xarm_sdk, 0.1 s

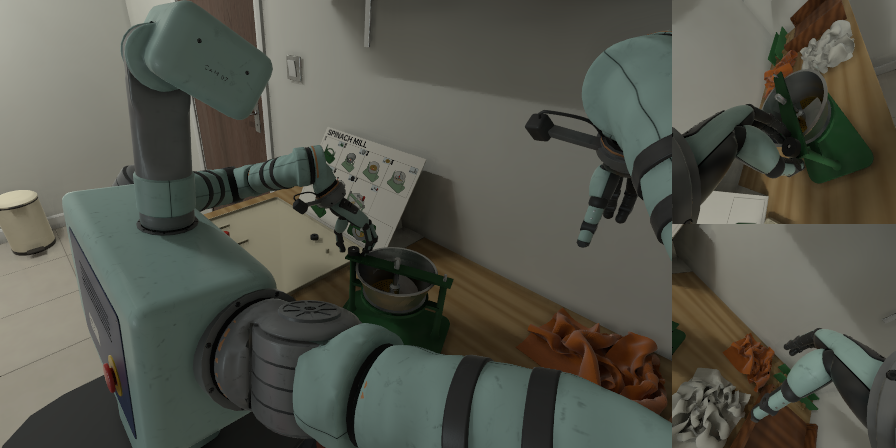R 441 -346 397, 0 0 -100, 100 0 0, 81, tips 13 -10 103, 18 89 104, 3 89 105. L 414 53 174, 0 1 -100, -61 79 1, 34, tips 13 -16 105, 18 -62 106, 4 -63 106. Base. Camera -69 -441 629, 57 65 -50, 75 -66 0
right.set_servo_cartesian([441.3, -346.2, 396.7, -179.9, 0.0, 90.0])
right.set_gripper_position(850)
right.move_thumb(12.6, -10.3, 103.3)
right.move_index(17.8, 89.0, 104.3)
right.move_middle(3.4, 89.5, 105.3)
left.set_servo_cartesian([413.8, 53.2, 173.8, 179.5, 0.3, -142.5])
left.set_gripper_position(356)
left.move_thumb(12.8, -16.2, 104.5)
left.move_index(17.9, -62.5, 105.8)
left.move_middle(3.6, -62.6, 105.6)
base.move(0.0, 0.0, 0.0)

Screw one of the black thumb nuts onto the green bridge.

right.set_servo_cartesian([441.4, -346.4, 396.8, -179.9, 0.0, 90.0])
left.set_servo_cartesian([414.1, 53.2, 174.4, 179.5, -0.2, -118.5])
left.set_gripper_position(361)
left.move_thumb(12.7, -16.3, 104.5)
left.move_middle(3.6, -62.7, 105.5)
base.move(0.0, -0.1, 0.0)
